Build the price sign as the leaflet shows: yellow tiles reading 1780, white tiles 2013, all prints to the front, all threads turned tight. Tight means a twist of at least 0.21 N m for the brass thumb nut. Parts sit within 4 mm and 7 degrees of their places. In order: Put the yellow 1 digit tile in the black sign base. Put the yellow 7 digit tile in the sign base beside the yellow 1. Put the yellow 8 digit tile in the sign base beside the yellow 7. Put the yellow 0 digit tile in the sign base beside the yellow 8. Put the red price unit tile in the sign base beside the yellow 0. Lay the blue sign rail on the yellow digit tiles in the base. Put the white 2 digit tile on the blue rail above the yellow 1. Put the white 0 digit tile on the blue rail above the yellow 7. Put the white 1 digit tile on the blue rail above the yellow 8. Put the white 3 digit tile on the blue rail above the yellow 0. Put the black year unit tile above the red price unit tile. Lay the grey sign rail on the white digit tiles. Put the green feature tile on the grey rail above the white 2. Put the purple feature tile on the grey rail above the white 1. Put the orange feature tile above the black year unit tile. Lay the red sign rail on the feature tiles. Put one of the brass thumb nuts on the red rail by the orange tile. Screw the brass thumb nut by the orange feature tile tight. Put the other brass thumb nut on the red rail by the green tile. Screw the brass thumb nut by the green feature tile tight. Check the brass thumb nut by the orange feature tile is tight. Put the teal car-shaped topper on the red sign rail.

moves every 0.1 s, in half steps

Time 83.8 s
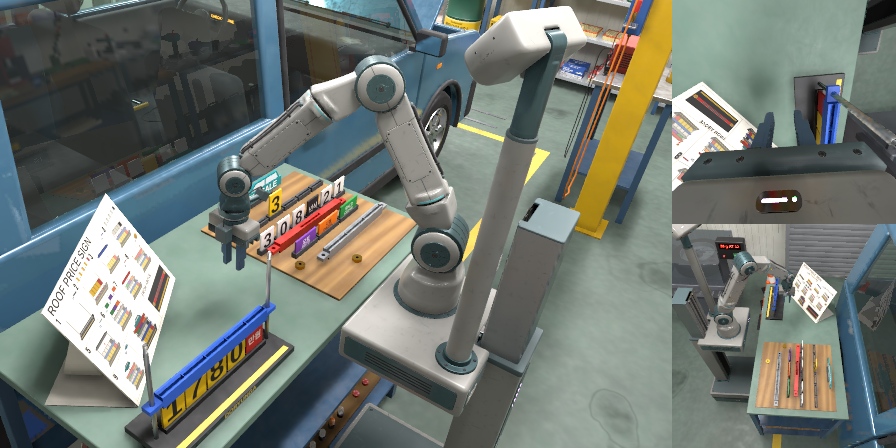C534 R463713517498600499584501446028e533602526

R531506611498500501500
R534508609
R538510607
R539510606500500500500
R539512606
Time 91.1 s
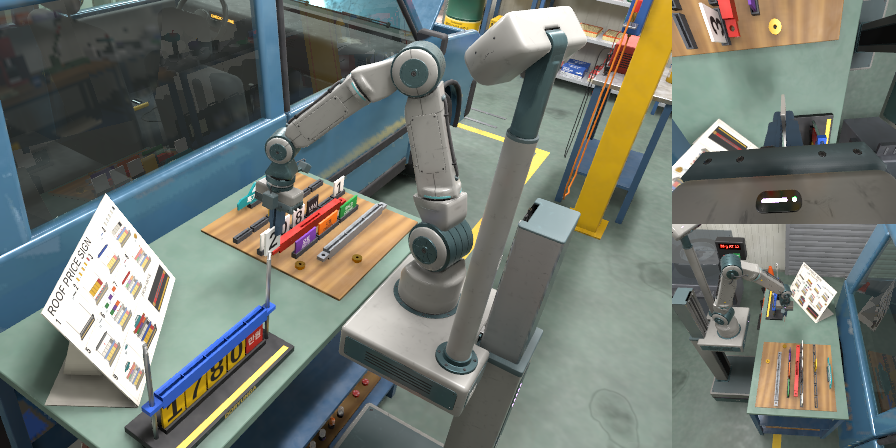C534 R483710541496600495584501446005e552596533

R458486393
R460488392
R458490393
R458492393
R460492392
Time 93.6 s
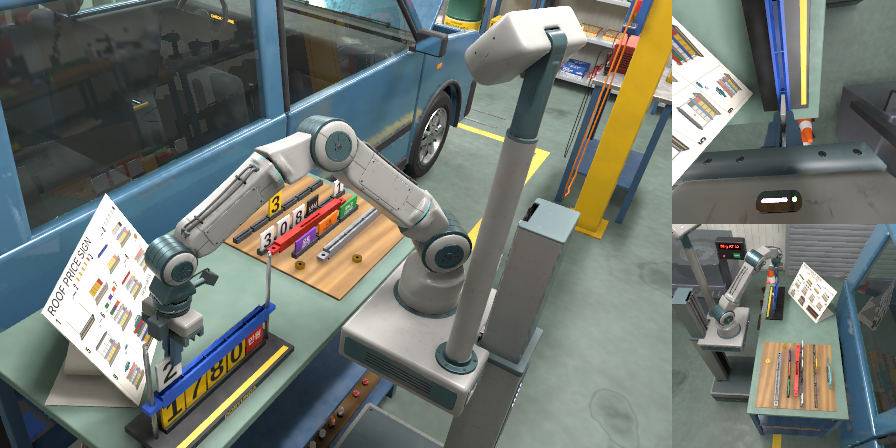C534 R444715441496600494584500446005e509622496

R501504502
R501508502
R501510502
R500512500
R500512500
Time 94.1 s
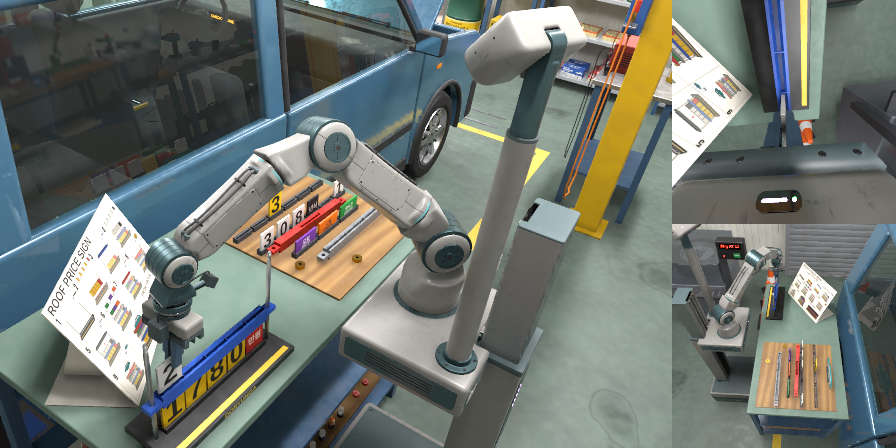C534 R444717441496600494584500446006e508623496

R500512500
R501512502
R503512501
R500512500
R500508500
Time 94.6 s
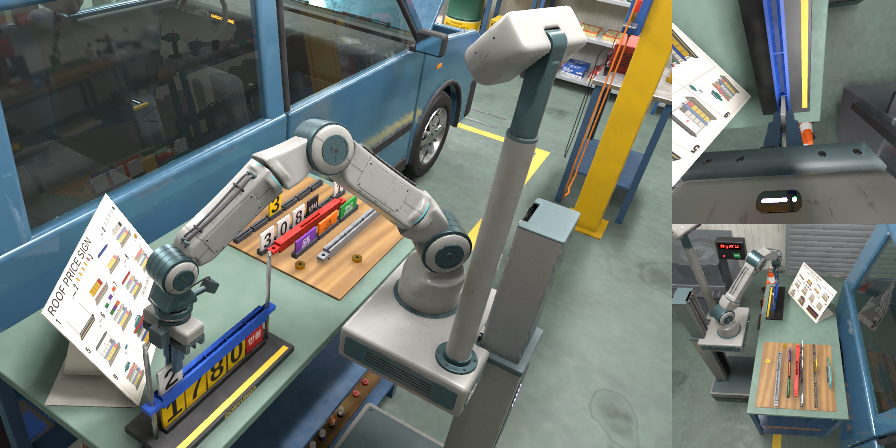C534 R445720441496600494584500446006e507624496

hold
hold
R500500500500500500523
hold
hold
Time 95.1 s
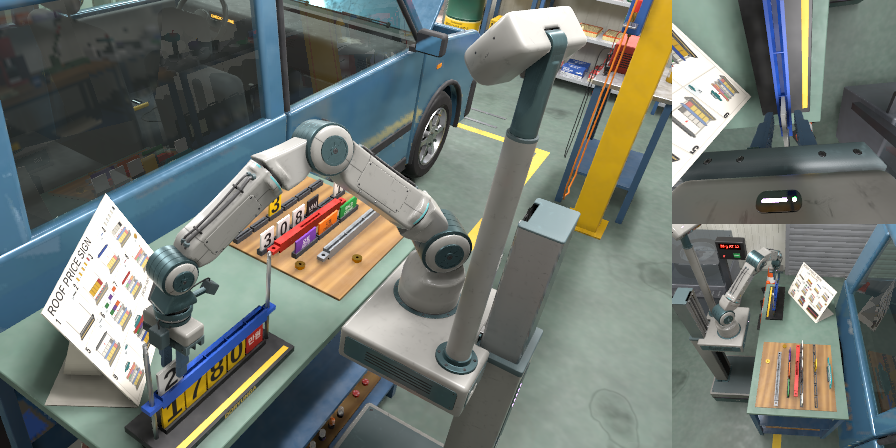C534 R444721441496600494584500446029e507624496

hold
R500492500
R500472500
R501450506
R507434528
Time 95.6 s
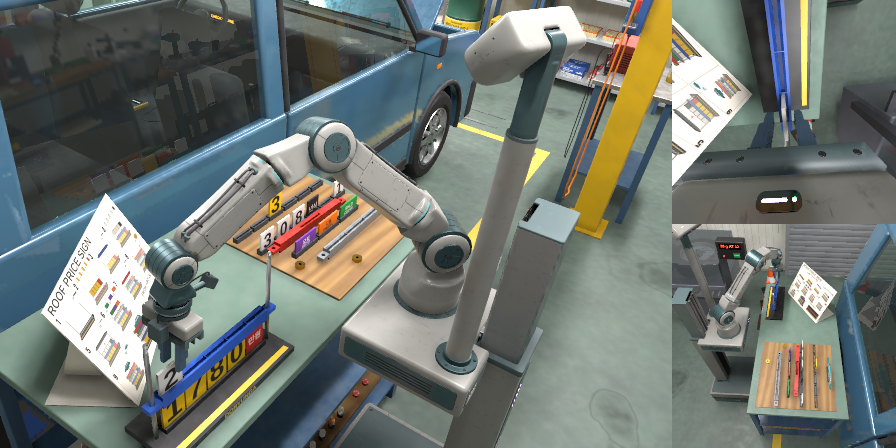C534 R444715441495600494584500446029e509622496

R513434555
R520456585
R525482605
R525500614502500499500
R525508614
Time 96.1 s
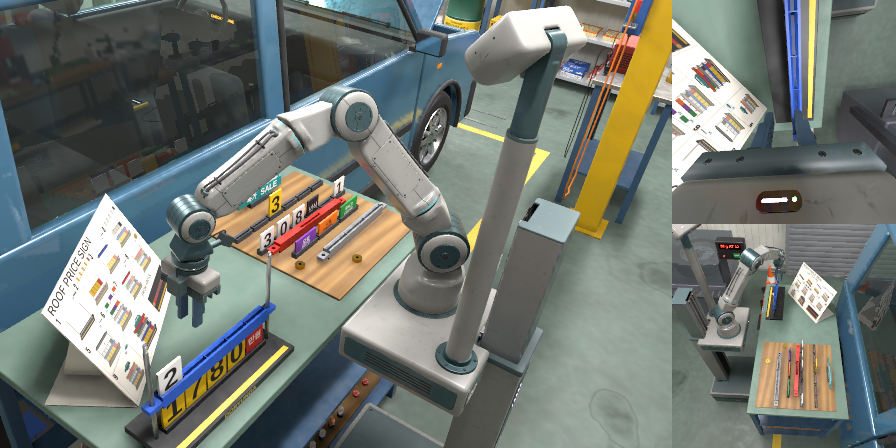C534 R450706463495600494584501446029e519611509

R527512613
R527514613501500497500
R527514613
R524516613503500498500
R526516612
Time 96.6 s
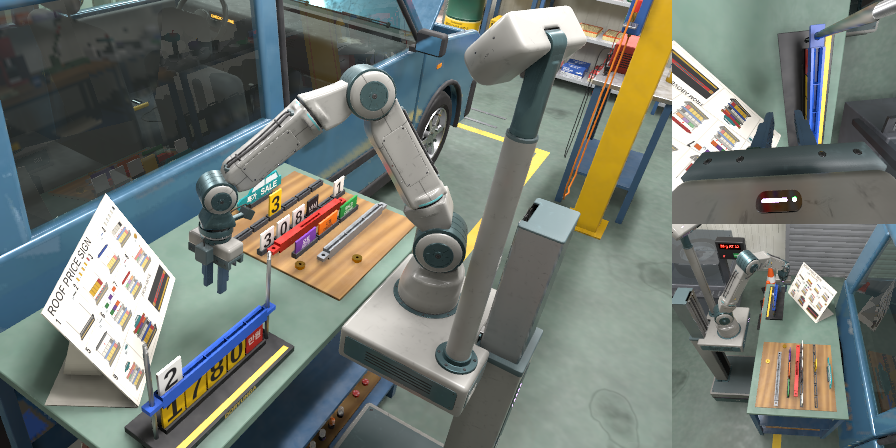C534 R457710492496600495584500446029e528605522

R526518612
R527516613502500499500
R527516613
R526516612
R526518612502500499500
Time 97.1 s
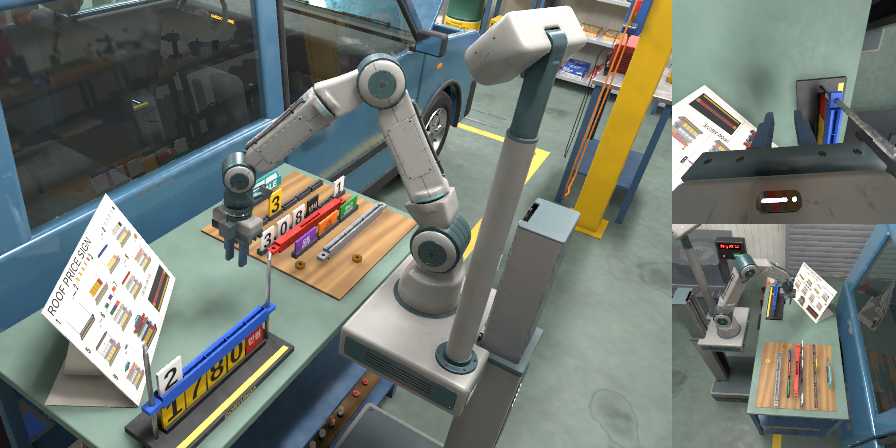C534 R463714518497600496584501446029e535602532

R525518614503500498500
R525518614
R526516612
R526516612502500499500
R526518612
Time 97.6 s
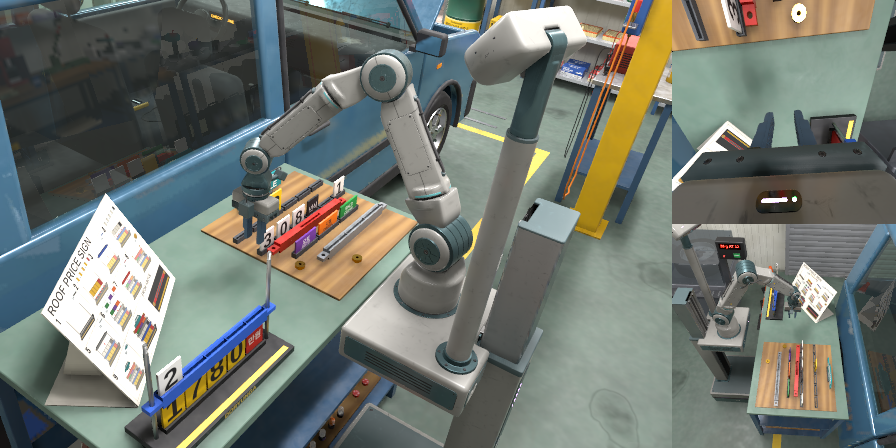C534 R471719550498600498584501446029e538604543

R526518612502500499500
R527520613502500499500
R527518613
R526520612502498499500
R525522610
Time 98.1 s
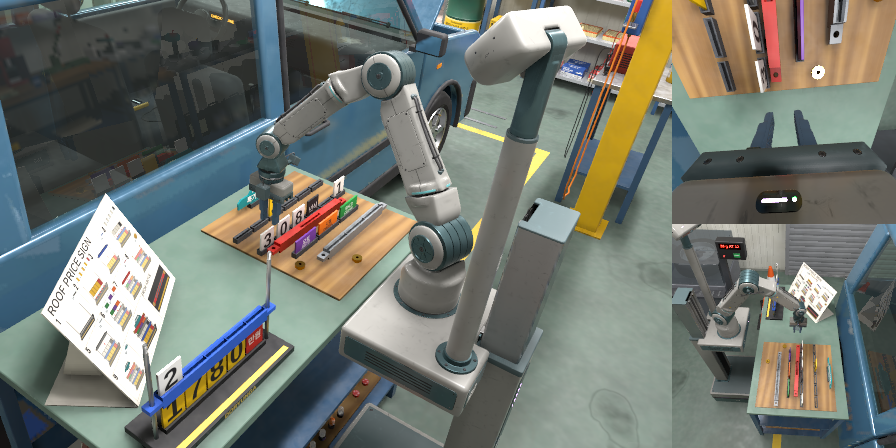C534 R478724579499600499585501447029e541608556

R525528610502500499500
R523534606
R522544596502500499500
R519550579
R512548550
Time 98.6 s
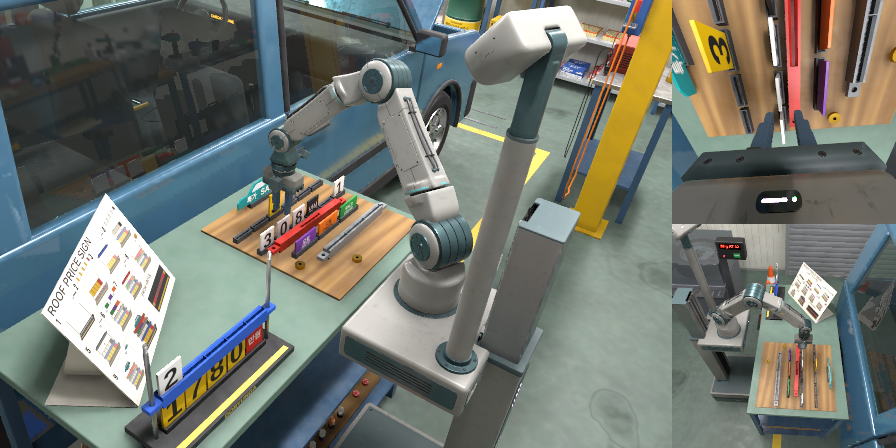C534 R484733603500600500585500447029e541618570

R506538527
R502522508
hold
hold
hold
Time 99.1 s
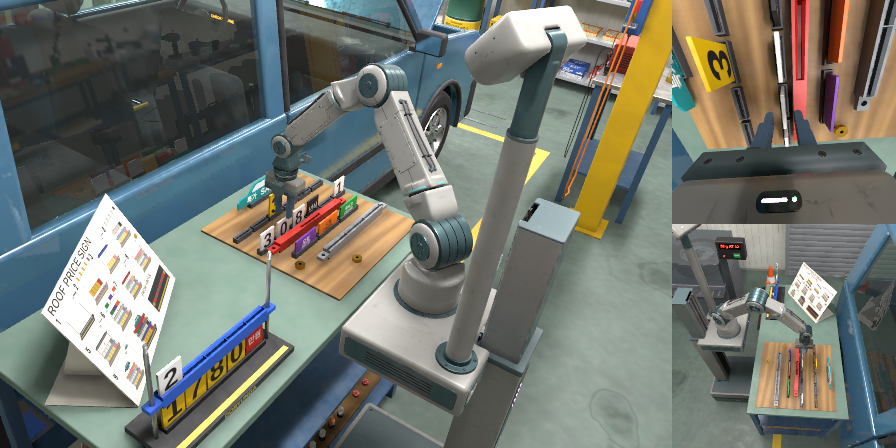C534 R485739609500600500585500447029e540621573

hold
R500524500
R500546500
R500546500
R497528499
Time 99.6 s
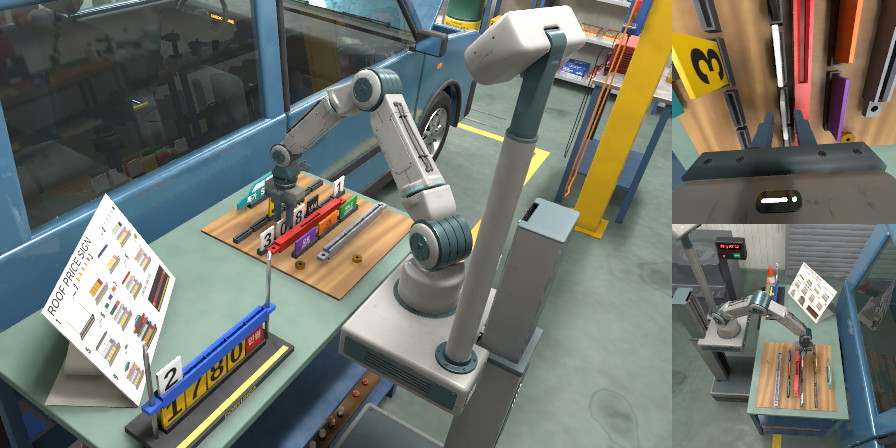C534 R485747609500600500585500447029e537625576

R500512500
hold
hold
R502500499500500500472
hold
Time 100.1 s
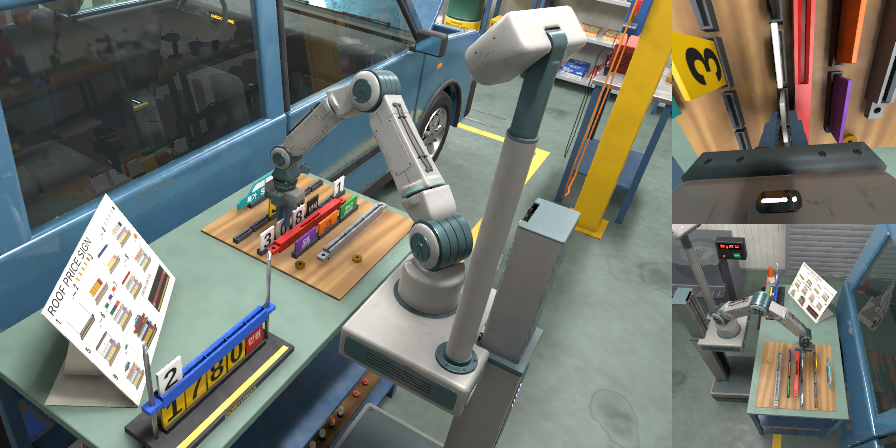C534 R485748609500600500585500447005e537626576

R500500500
hold
R500496500
R500480500
R503456498
R516432488
